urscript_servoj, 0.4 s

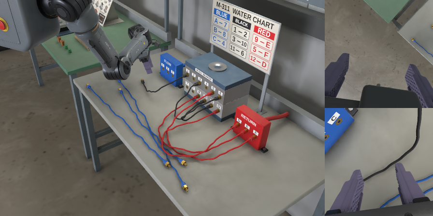R joints 20 9 -10 80 -47 -95 -61, 536 -250 932, 12 -25 -96, -91 -41 -1, 52. L joints 143 -3 132 72 78 61 -144, 535 396 1439, 0 0 -100, 0 -100 0, 94. Torso joints 588. Base. Camera -764 -975 1771, 72 36 -59, 44 -90 -1
servoj([0.3449, 0.1597, -0.1723, 1.3998, -0.8174, -1.6509, -1.0574]) # right
rq_move(113) # right
servoj([2.4906, -0.0532, 2.3083, 1.2481, 1.3548, 1.0604, -2.5188]) # left
rq_move(0) # left
set_torso([0.588])
set_base([0.000, 0.000, 0.0000])

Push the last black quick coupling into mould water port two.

servoj([0.3837, 0.3793, -0.4859, 1.4937, -0.8954, -1.3828, -1.1952]) # right
servoj([2.4898, -0.0547, 2.3068, 1.2501, 1.3542, 1.0580, -2.5206]) # left
